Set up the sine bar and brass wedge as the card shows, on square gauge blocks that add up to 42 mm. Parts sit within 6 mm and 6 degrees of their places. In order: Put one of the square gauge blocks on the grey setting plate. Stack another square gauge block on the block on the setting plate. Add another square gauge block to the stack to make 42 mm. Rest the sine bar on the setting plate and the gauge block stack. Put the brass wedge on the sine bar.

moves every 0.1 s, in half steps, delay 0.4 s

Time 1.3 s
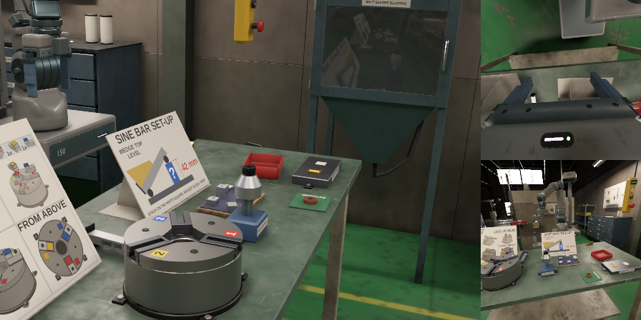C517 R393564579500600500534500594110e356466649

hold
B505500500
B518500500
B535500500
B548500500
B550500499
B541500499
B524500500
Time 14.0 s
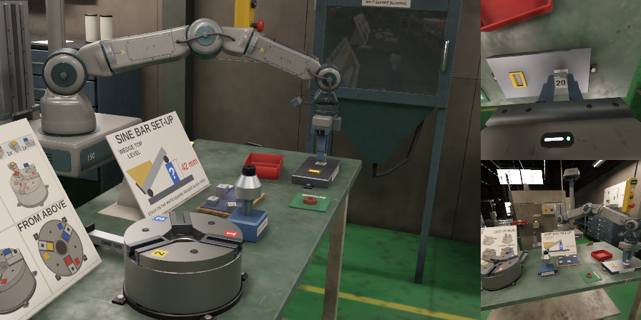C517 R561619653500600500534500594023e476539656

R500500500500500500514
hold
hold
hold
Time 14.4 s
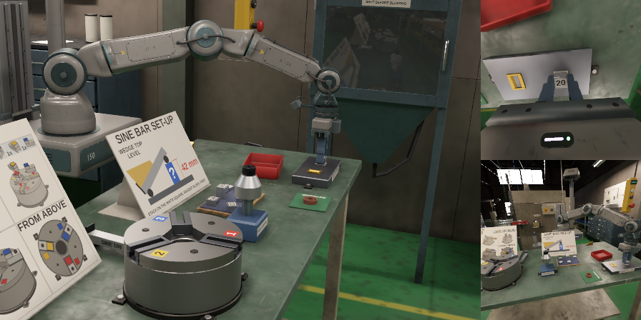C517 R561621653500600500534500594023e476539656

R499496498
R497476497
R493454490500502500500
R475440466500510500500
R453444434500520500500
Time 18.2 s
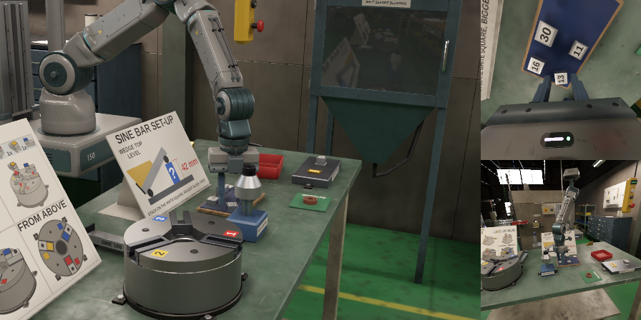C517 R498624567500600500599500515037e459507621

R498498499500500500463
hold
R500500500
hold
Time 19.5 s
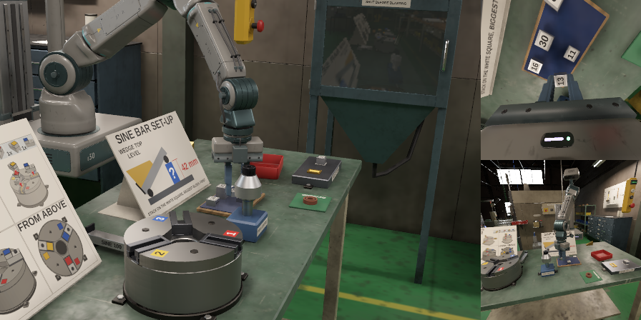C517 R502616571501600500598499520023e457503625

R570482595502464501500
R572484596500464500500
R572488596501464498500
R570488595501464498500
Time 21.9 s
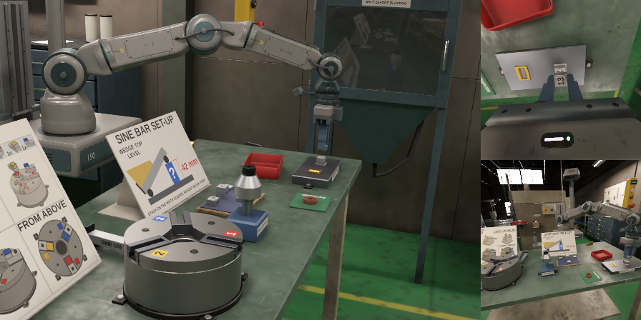C517 R562612653500600500533500594023e475536655

R498516499
R500510500
hold
R500504500
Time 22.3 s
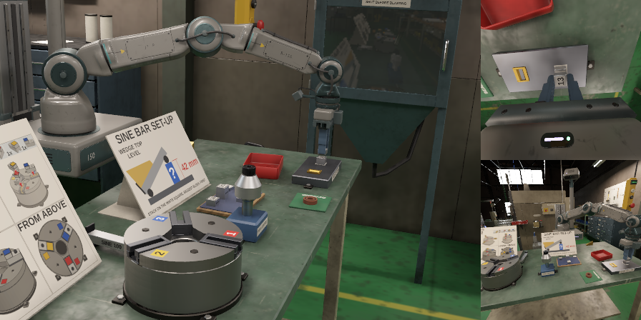C517 R562615653500600500533500594023e476537655

hold
hold
R500500500
hold
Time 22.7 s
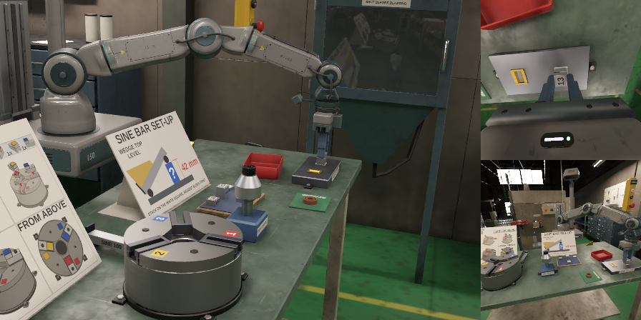C517 R562617652500600500533500594023e476538655

hold
hold
R500500500500500500514
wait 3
R500492500
R498474499
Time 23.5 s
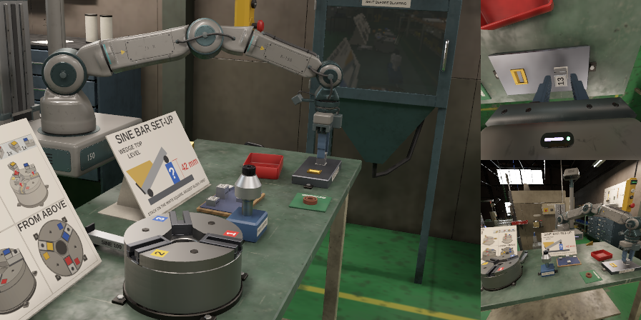C517 R562617653500600500533500594037e476538655

R488456490
R462444472500502500500
R439446453500504500500
R422456440500506500500
R416472432500506500500
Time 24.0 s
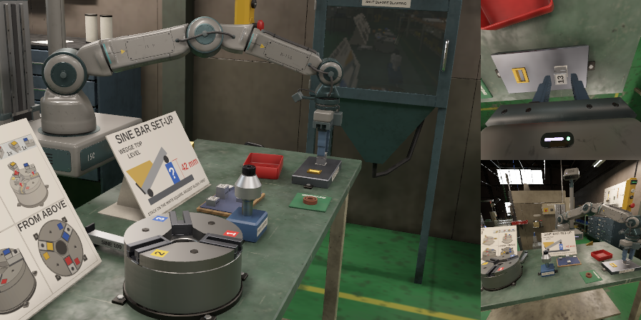C517 R562614652500600500533500594037e476537655

R413482429499506502500
R412488431499506502500
R412492431499506502500
R412496431500506500500
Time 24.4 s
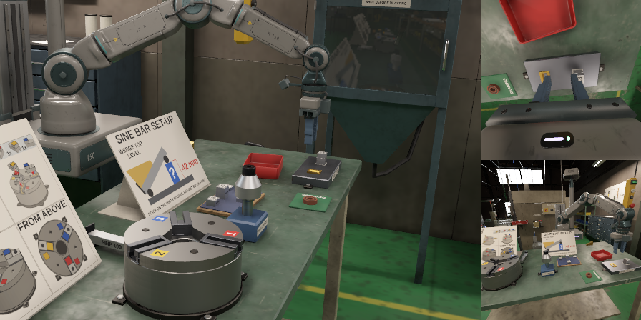C517 R547604641501600500537499593037e466513653

R412500431500506500500
R412504431499506502500
R412508431499506502500
R414512431499506502500e467470476
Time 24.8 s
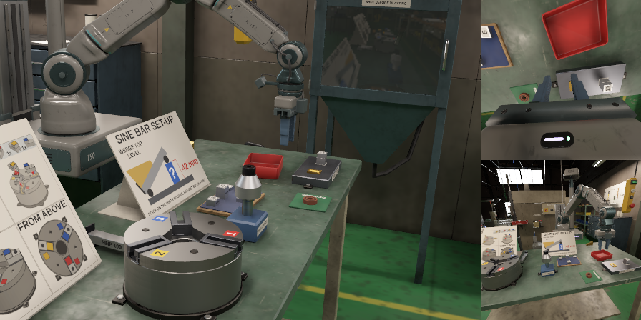C517 R532602629500600500540500592037e458502649

R413518433500506500500
R420526437500506500500
R429532444
R446536457499504502500
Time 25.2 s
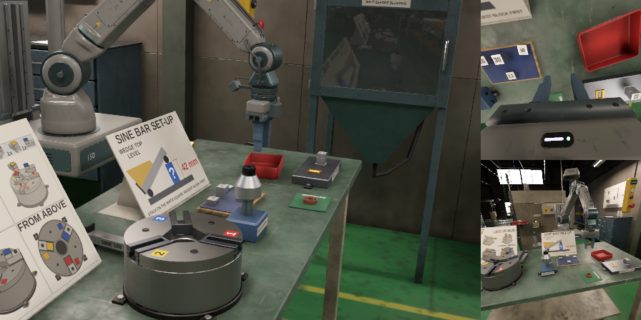C517 R514603615501600500544500590037e450492643

R467534476
R484528489
hold
R501504498
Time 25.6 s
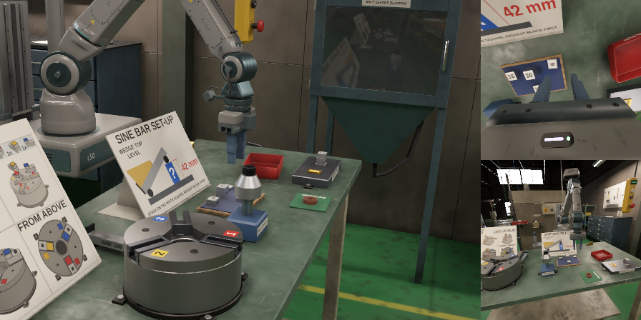C517 R497610602501600500547500588037e445489635

hold
R500500500
R500502500
R500516500
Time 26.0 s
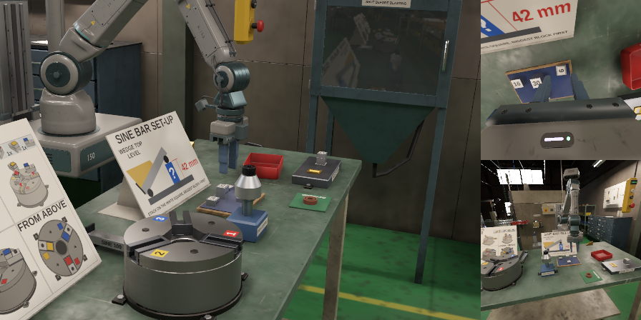C517 R495613600500600500548500588037e446490634

R500536500
R499548502500498500500
R499550502
R498538499
R500526500
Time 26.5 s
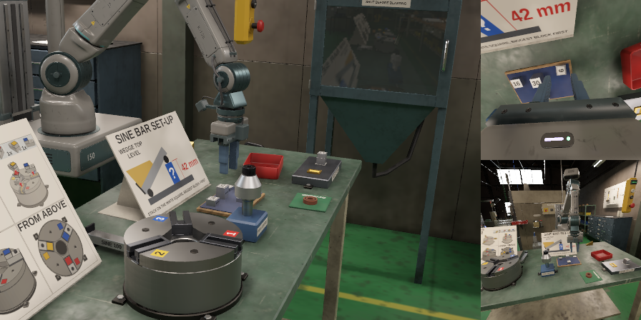C517 R495615600500600500547500588037e448491633

R500512500
R500506500
hold
hold
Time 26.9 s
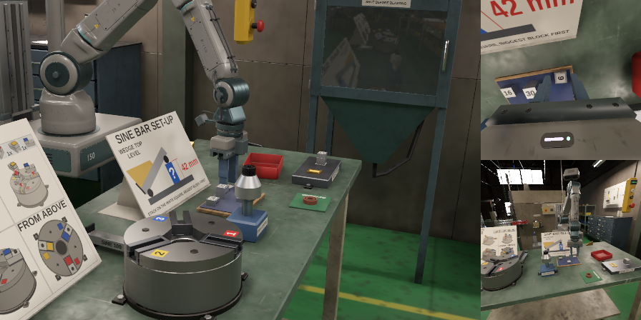C517 R495624600500600500547500588037e452496631

hold
R500498500501500498463
hold
hold
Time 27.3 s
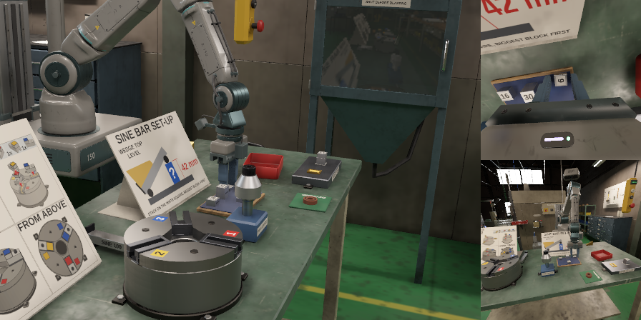C517 R495626600500600500547500588037e453496631

hold
R500492500
R502472501
R512452510
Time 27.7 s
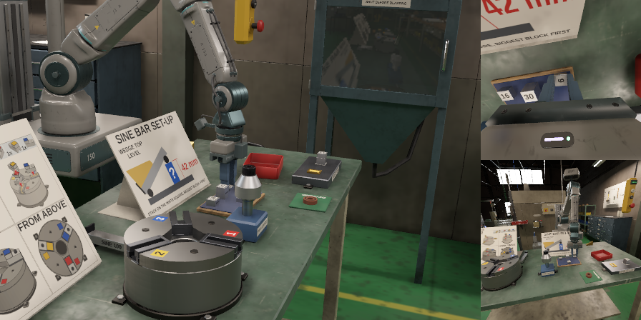C517 R495625600501600500547500588023e452496630

R534438527499498502500
R557436546499496502500
R574446559500494500500
R580458563500494500500
R583466566500494500500
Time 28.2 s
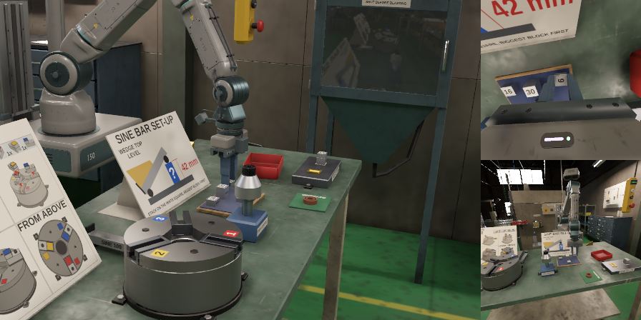C517 R497619601501600500547499588023e449492634

R587472567500494500500e527526541
R586476569500494500500
R586480569500496500500
R586484569500496500500
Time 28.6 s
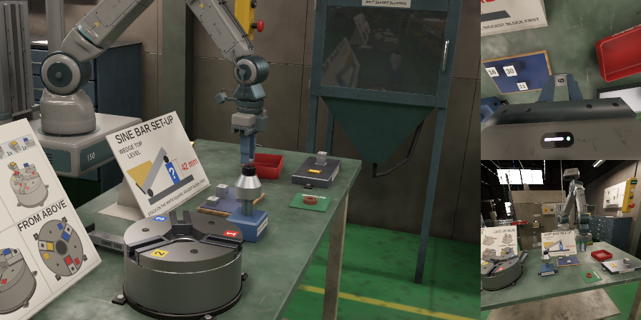C517 R511608613500600500543500590023e451493642

R587486567500494500500
R588490569501494498500
R588496569501494498500
R588502569500494500500
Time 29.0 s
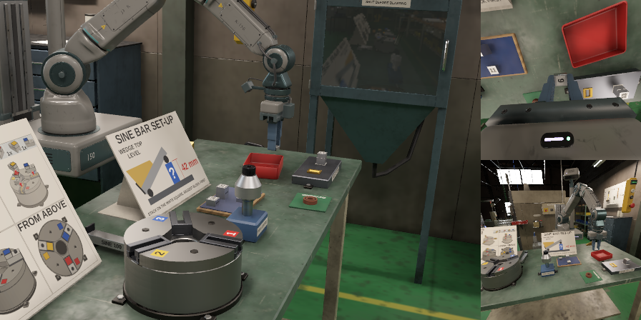C517 R527604625500600500540500591023e456499648

R585510566500494500500
R575518557
R558526544502496499500
R536528527
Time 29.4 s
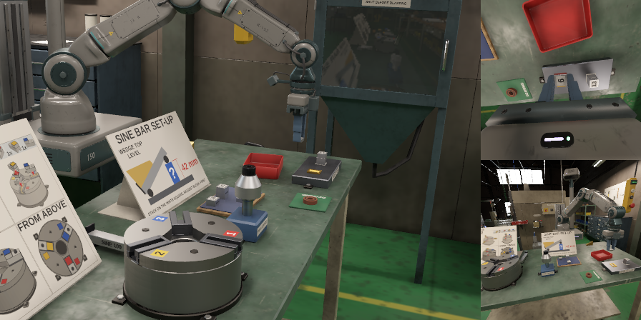C517 R544602639500600500537500593023e464510653

R517524513
hold
R502504501
hold
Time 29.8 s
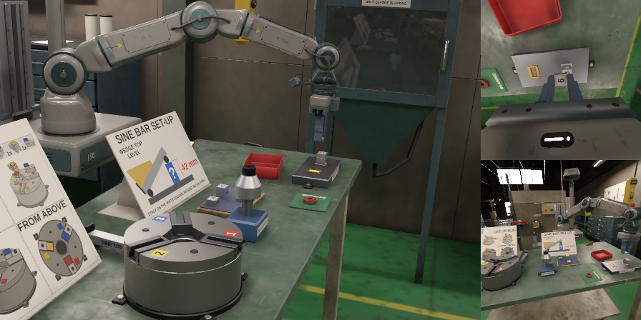C517 R560606652499600500533500594023e474533654

R500500500
hold
R500506500
R500518500
